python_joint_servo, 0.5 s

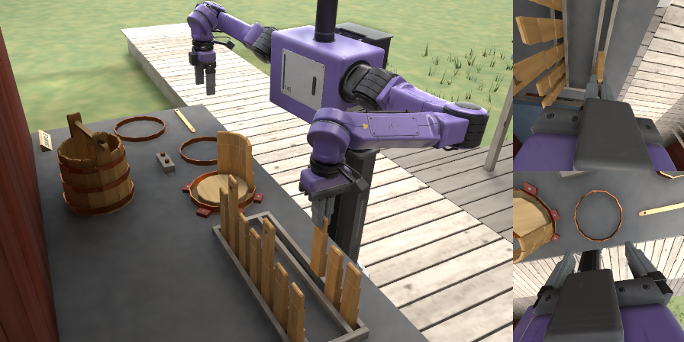R joints 136 77 67 138 -25 -121 111, 330 -249 1053, 0 0 -100, -16 -99 0, 94. L joints 137 84 51 104 -44 -119 -41, 443 458 1003, 0 0 -100, -99 16 0, 8. Torso joints 730. Base. Camera 1002 1007 1595, -49 -70 -52, -82 57 1
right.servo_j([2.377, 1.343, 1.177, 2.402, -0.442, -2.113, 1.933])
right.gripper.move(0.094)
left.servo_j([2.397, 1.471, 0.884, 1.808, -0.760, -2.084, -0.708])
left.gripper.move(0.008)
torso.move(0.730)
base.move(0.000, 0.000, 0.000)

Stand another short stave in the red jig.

right.servo_j([2.376, 1.344, 1.176, 2.403, -0.444, -2.112, 1.932])
left.servo_j([2.352, 1.378, 0.975, 2.037, -0.677, -2.052, -0.608])
left.gripper.move(0.000)
base.move(0.000, 0.000, -0.001)
